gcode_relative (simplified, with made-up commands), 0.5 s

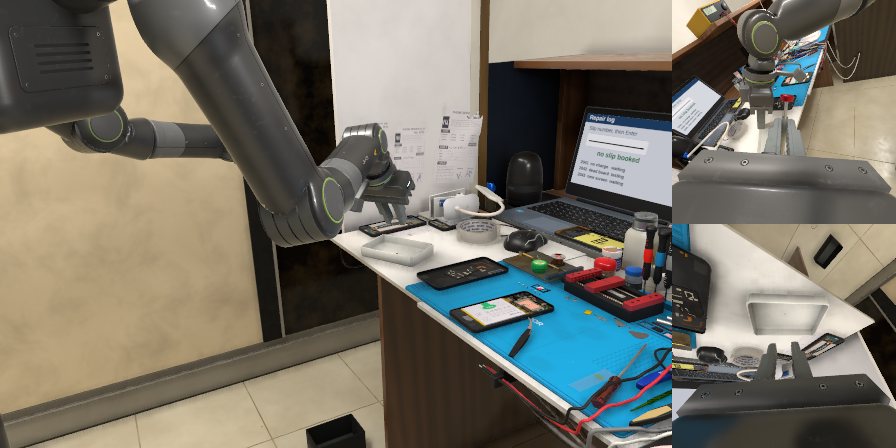R 627 -327 87, 56 -10 -82, 17 99 0, 20. L 563 -173 169, -18 -92 -36, -77 36 -53, 7. Camera -392 -607 428, 88 35 -31, 35 -93 -7

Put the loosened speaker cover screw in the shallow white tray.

T1 G91 G1 X-2.0 Y0.1 Z12.4
T2 G91 G1 X0.0 Y0.0 Z0.0 A0.0 B0.0 C0.0 S0.0
